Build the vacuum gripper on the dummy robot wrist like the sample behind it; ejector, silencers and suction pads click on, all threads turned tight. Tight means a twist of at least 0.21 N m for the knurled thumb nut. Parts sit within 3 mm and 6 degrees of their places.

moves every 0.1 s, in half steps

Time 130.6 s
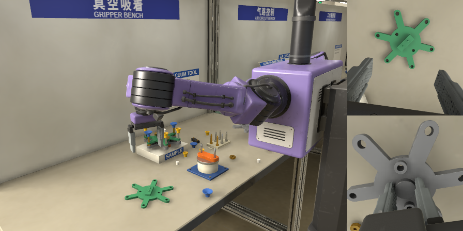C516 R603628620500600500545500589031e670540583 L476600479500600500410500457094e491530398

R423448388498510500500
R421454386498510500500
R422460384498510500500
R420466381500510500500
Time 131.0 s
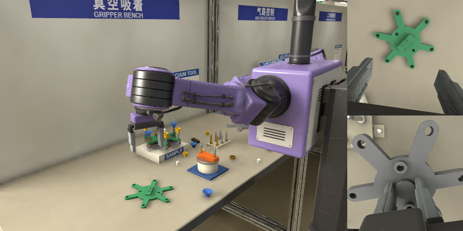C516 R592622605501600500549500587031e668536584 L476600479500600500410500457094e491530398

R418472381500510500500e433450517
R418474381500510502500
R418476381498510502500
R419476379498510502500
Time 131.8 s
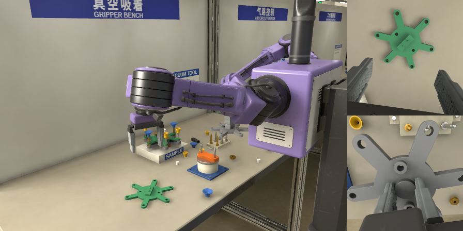C516 R565613566501600501560499580031e638519586 L476600479500600500410500457094e491530398

R419478379498512502500
R419478379498512502500e379464461
R417480379498510502500e381470453
R417482377498510502500e383478445
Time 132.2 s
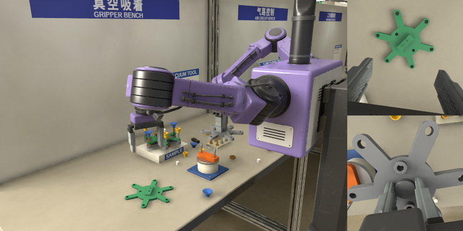C516 R554610549500600501564499577031e619512580 L476600479500600500410500457094e491530398

R417486379498510502500e384484437
R418490381498510502500e389490432
R423496388500510502500e398498432
R437510407500508502500
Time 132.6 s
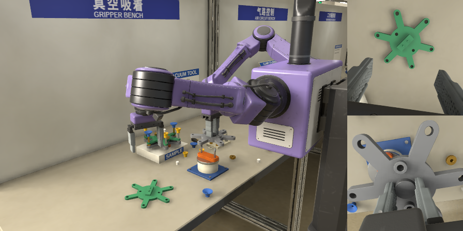C516 R540609529500600500569499573031e601510570 L476600479500600500410500457094e491530398

R457520432
R474520460498504502500
hold
hold
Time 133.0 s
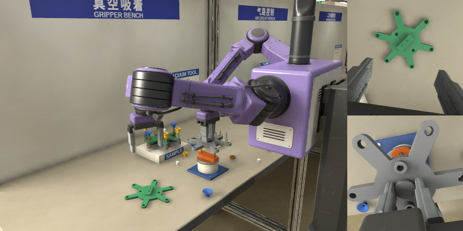C516 R535612522500600500570500571031e593512565 L476600479500600500410500457094e491530397

hold
hold
hold
R500506500
R502512500
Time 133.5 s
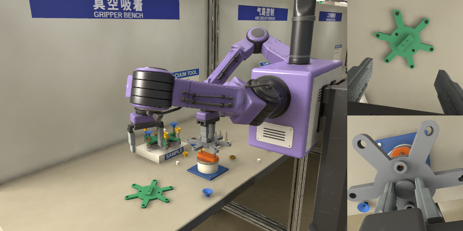C516 R535612522500600500570500571031e593512565 L476600479500600500410500457094e491530397

R502518500
R502518500
R500518500
R500518498
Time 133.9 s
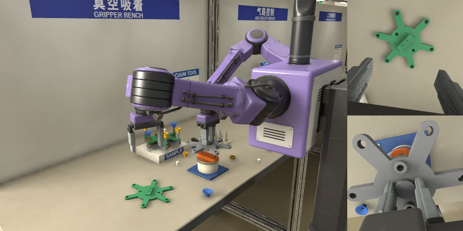C516 R535615522500600500570500571031e591513564 L476600479500600500410500457094e491530397

hold
R500506500
hold
hold
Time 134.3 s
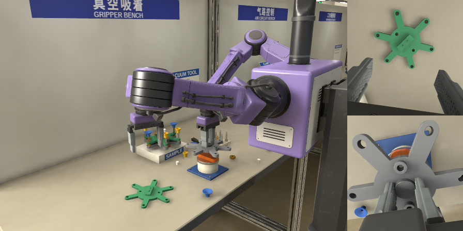C516 R535617522500600500570500571031e591514564 L476600479500600500410500457094e491530397

hold
R500512500e493512503
R500526500e489518502
R502536500e485524501
R502538500
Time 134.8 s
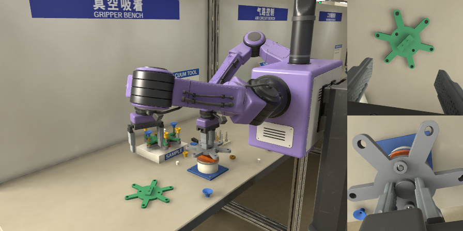C516 R535619522500600500570500571031e589516564 L476600479500600500410500457094e491530397

R502530500
R500522500
R500512498
R500506500
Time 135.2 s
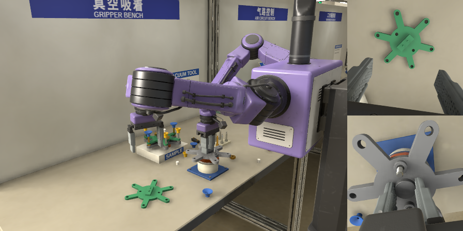C516 R535624522500600500570500571031e588518564 L476600479500600500410500457094e491530397

hold
hold
R502502500500500500510
hold
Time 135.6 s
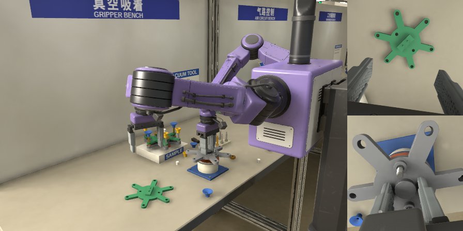C516 R535625522500600500570500571041e588518564 L476600479500600500410500457094e491530397

hold
R500500500
R500488500 L493500493
R500466500 L480500478
R505444515500498500500e530472512 L470498465
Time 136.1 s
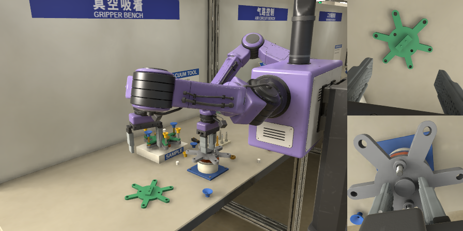C516 R535622522500600500570500571041e588517564 L474600477500600500410500457094e491530397

R512430539e551468529 L466498458
R523442574500496500482e570478547 L471498463
R532466605500494500500e580492559
R540494625500492500500e583510564
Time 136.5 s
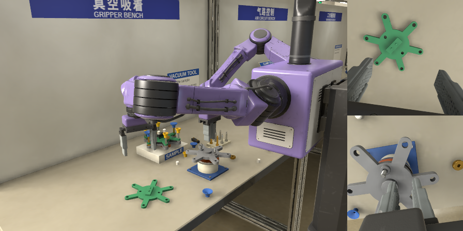C516 R539614534499600500568501573023e598513570 L470600471500600500410500457094e493533392

R544512634500490498500e583522564 L498500500
R543520636500490498500e582530560
R543524636500490498500e583532554
R543524636502490500500e581532545
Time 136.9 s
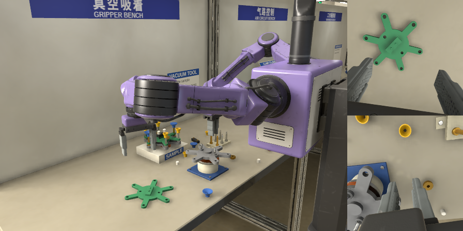C516 R545616555500600499564500577023e611517580 L470600472500600500410500457094e493533392

R543524636502490500500e578532539
R542526633502492500500e571534533
R541530629500492498500e561538529
R535536607500492498500
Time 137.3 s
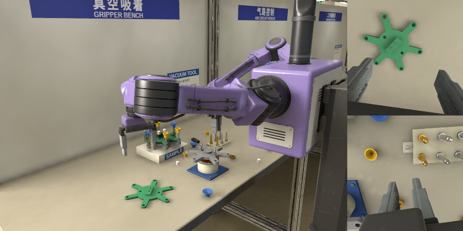C516 R552621576500600499560500580023e623523586 L470600472500600500410500457094e493533392

R525542577
R515540546502496500500
hold
hold
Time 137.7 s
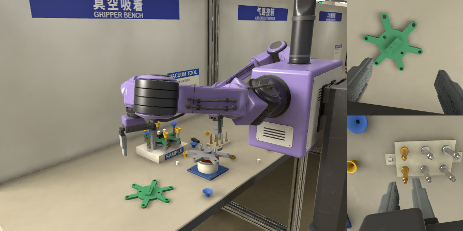C516 R554626584500600500558500581023e626527588 L470600472500600500410500457094e493533392

hold
R500500500500500500500
hold
R500500500
R500502500
R500514500
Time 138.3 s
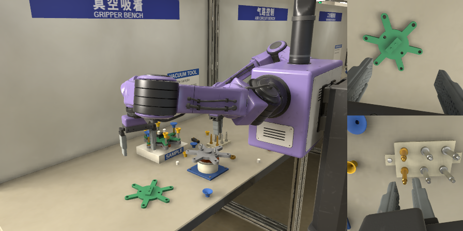C516 R554627584500600500558500581023e626528588 L470600472500600500410500457094e493533392

R498530500
R498544500
R498550500
R500542500e489528504
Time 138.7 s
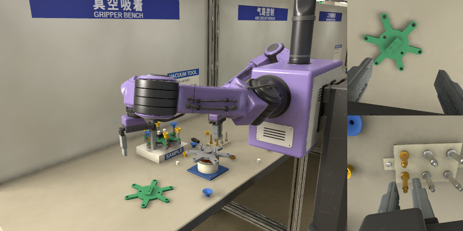C516 R554633584500600500558500581023e623530588 L470600472500600500410500457094e493533392

R500532500e493522503
R500518498
R500510500
hold
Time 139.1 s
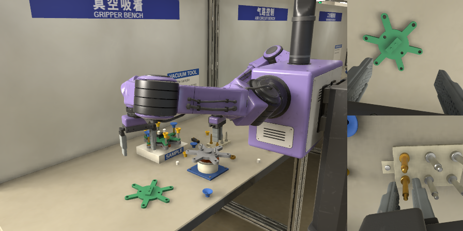C516 R554636584500600500558500581023e622533589 L470600472500600500410500457094e493533392

R500502500500500500477
hold
hold
hold
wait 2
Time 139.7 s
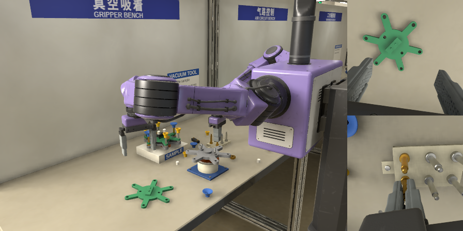C516 R554637584500600500558500581008e622533589 L470600472500600500410500457094e493533392

R500476500
R499452496
R490426478
R480414451e500452488
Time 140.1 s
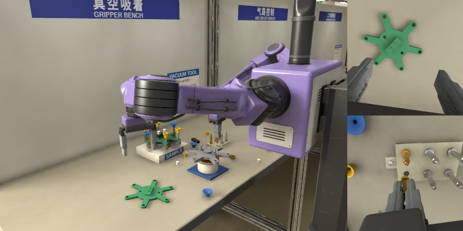C516 R554631584500600500558500581008e624530588 L470600472500600500410500457094e493533392

R466418419e477452481
R456430397e458458477
R449442383
R445448378
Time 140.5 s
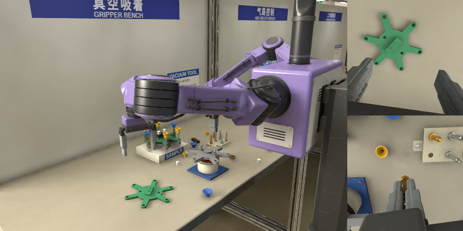C516 R546618567500600500558500581008e619522585 L470600472500600500410500457094e493533392

R446450377e429460459
R448450375e432464455
R448450375e429468449
R446452375e428468442
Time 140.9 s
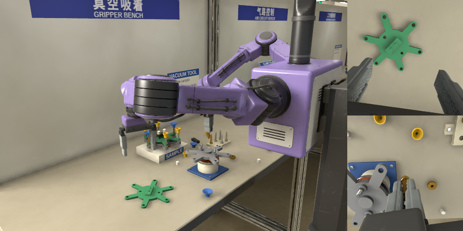C516 R539611550500600500558500581008e607516578 L470600472500600500410500457094e493533392

R444456374e427472438
R445464372e424480433
R445482372e421492429
R445502372e418504424
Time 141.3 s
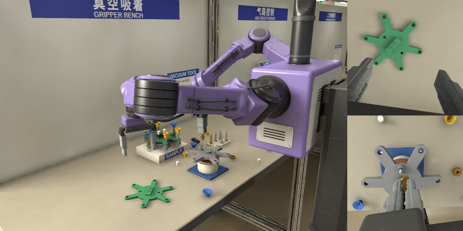C516 R529605527501600500558499581008e595512567 L470600472500600500410500457094e493533392

R448524377e416518421
R450538386e422528425
R461546410e437532440
R474546437
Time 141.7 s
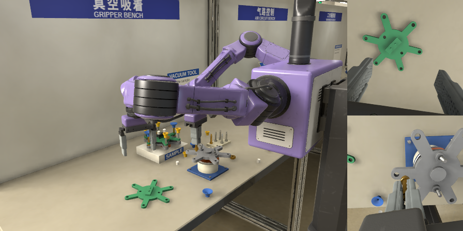C516 R522611510501600500558499581008e582515555 L470600471500600500410500457094e493533392

R486534467
hold
hold
hold
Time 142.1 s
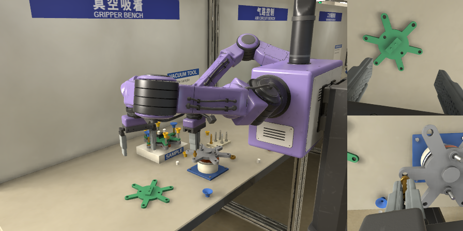C516 R521614507500600500558500581008e579518552 L470600472500600500410500457094e493533392

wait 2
R500508500
R500516500
R500524500
R500524502
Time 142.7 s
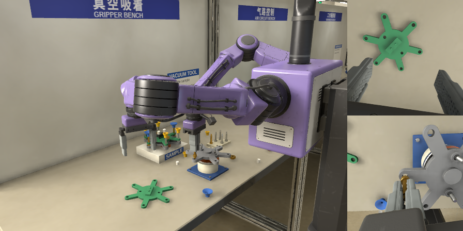C516 R520616507500600500558500581008e578519551 L470600472500600500410500457094e493533392

R500518500
hold
hold
hold
hold
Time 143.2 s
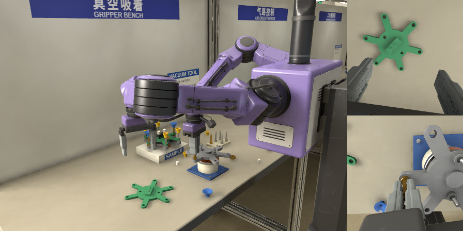C516 R520618507500600500558500581008e577520551 L470600472500600500410500457094e493533392

R500500500500500500510
hold
hold
hold
R500488500
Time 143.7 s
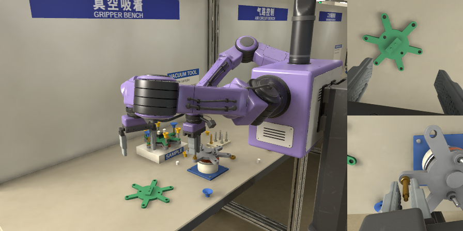C516 R520618507500600500558500581018e577520551 L470600472500600500410500457094e493533392

R500466500
R500434502e519470508
R502404500e529456510
R507392518500500500505e539452520
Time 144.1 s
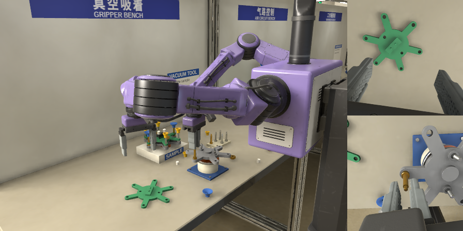C516 R520610507500600500558500581018e580516552 L470600472500600500410500457094e493533392

R516402542e550454533
R525434577e559468551
R533472605e564486566
R540502623e566500575
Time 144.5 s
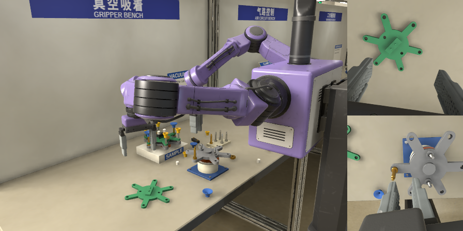C516 R523597516500600500558500581023e588510559 L470600471500600500410500457094e493533392

R544520632e568510577
R544526632e569516573
R544528634e570520568
R544526634e571524562
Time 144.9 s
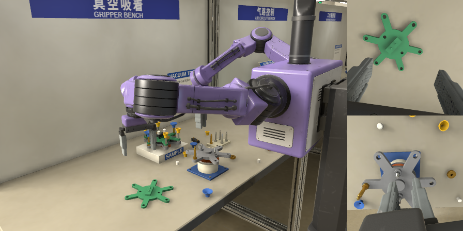C516 R529600535500600499558501581023e599512571 L470600472500600500410500457094e493533392

R544526634e572526558
R544526634e571526551
R544528634e570530547
R544526632e567532542
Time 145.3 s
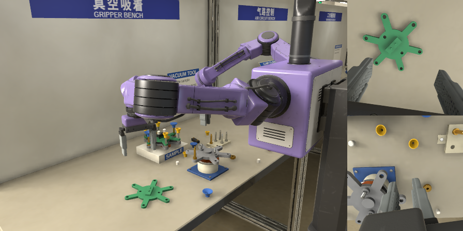C516 R537605559500600499558501581023e611516580 L470600472500600500410500457094e493533392

R544526632e564534538 L500500500
R544528632e561536533
R544534632e554538527
R538550614e540540523
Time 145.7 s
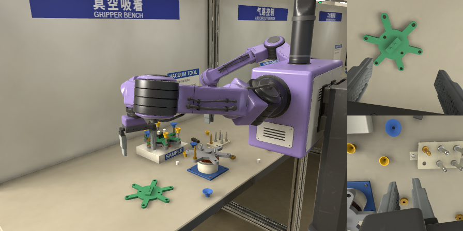C516 R543609580500600499558500581023e621522585 L470600472500600500410500457094e493533392

R529576588e519546518
R517590555e497548514
R509586526e488546510
R504564511e489528504
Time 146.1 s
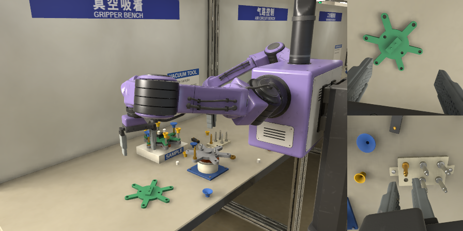C516 R547622591500600499558500581023e622530588 L470600472500600500410500457094e493533392

R502536502e489518502
R500516500
hold
hold
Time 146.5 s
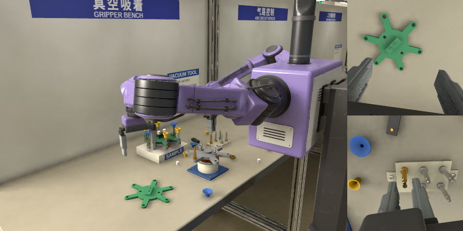C516 R547627591500600500558500581023e621532588 L470600472500600500410500457094e493533392

hold
R498514500
R498530500
R500544500
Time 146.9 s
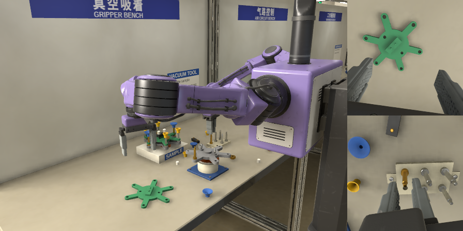C516 R547629591500600500558500581023e620533588 L470600472500600500410500457094e493533392

R500550500
R500542500
R500534500
hold
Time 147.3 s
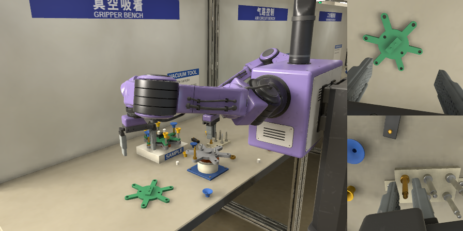C516 R547636591500600500558500581023e618536588 L470600472500600500410500457094e493533392

R500510498
hold
R500500500500500500477
hold
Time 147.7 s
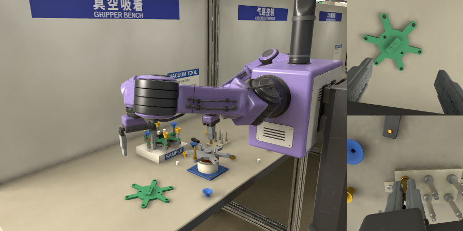C516 R547637591500600500558500581008e618536588 L470600472500600500410500457094e493533392

hold
hold
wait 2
R500478500
R501454494e518480502
